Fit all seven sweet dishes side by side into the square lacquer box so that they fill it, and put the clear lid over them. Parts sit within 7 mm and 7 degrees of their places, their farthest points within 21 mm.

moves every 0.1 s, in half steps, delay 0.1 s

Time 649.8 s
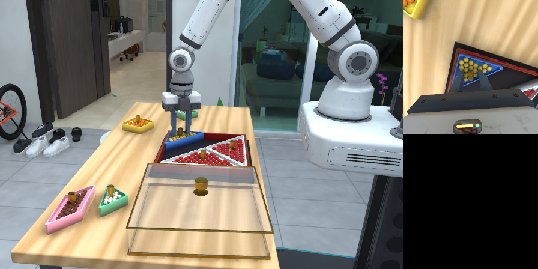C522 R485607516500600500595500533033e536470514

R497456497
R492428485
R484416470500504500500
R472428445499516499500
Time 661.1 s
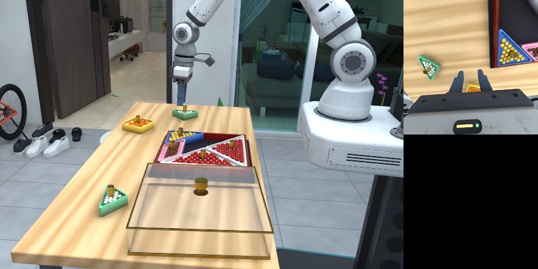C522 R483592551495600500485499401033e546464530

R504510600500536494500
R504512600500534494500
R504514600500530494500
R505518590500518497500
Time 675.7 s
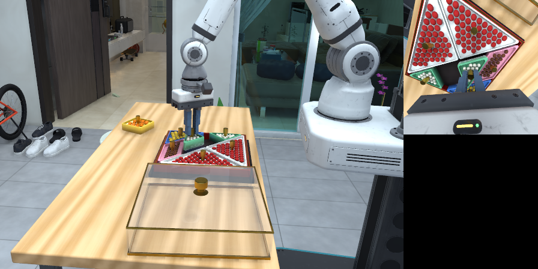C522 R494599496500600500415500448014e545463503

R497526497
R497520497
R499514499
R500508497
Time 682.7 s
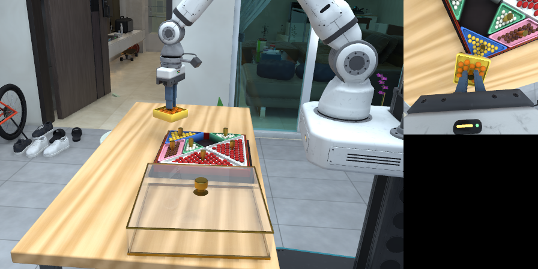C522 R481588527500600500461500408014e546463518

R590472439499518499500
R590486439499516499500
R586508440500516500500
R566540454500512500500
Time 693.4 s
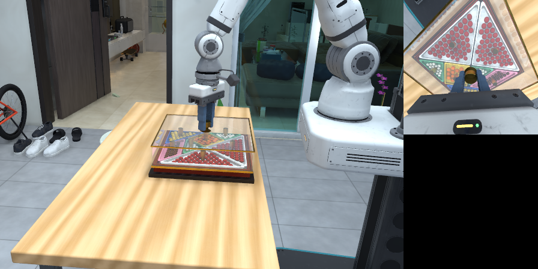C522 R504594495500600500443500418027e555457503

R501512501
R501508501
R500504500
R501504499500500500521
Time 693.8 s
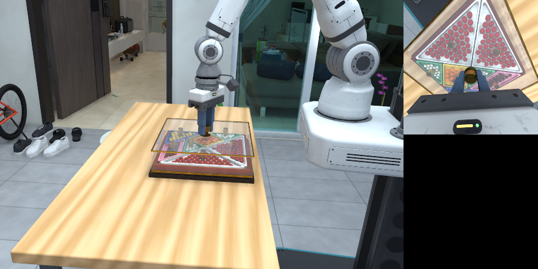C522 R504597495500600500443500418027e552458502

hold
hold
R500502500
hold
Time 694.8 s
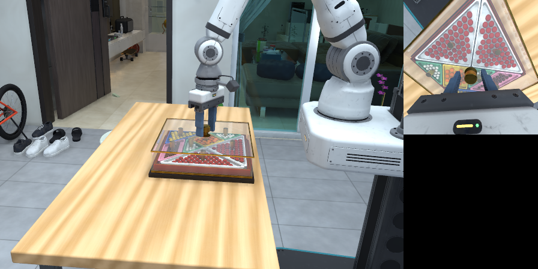C522 R504596495501600500443500418048e552458502

R517412502
R531408504
R540416506
R538436505
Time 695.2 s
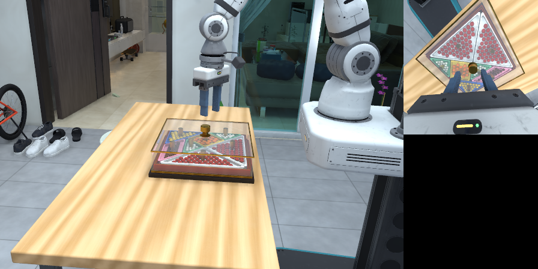C522 R508579495500600500443500418048e568450504

R530458506
R517482502
hold
hold
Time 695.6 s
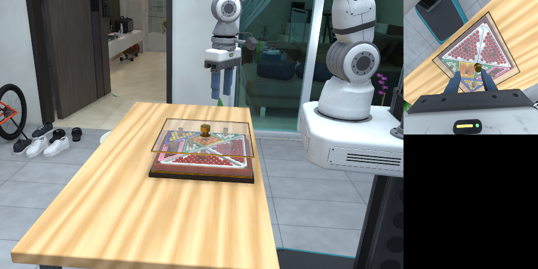C522 R515570496500600500443500418048e580446506

hold
hold
hold
hold
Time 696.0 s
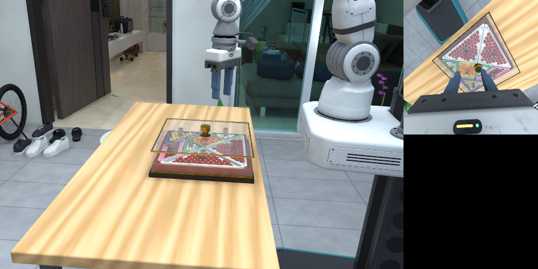C522 R515570496500600500443500418048e580446506

hold
hold
hold
hold
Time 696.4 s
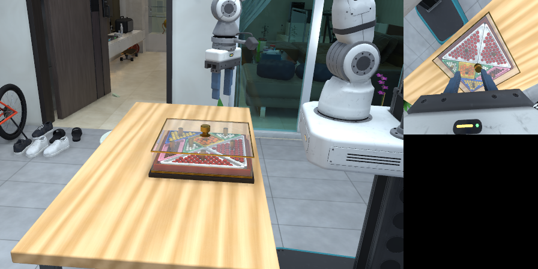C522 R514570496500600500443500418048e580446506

hold
hold
hold
hold
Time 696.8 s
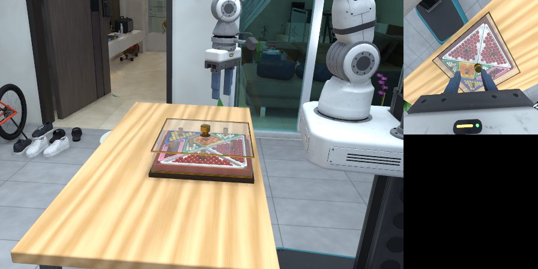C522 R514570496500600500443500418048e580446506

done
